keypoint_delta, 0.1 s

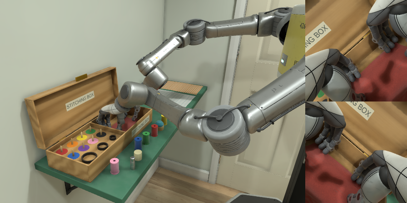R -100 472 923, -9 100 3, -96 -9 28, 31, tips 14 25 134, 25 72 135, 7 72 136, -11 72 132. L -154 473 810, -7 100 5, 82 9 -56, 35, tips 14 -23 134, 25 -74 135, 6 -74 135, -11 -75 132. Base. Camera 498, 1 39 92, 100 -3 0

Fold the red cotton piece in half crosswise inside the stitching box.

R492502503525498491504504497t499494500i500505500m500505500r500505500 L492502505519497487507504496t499505500i500498500m500498500r500498500
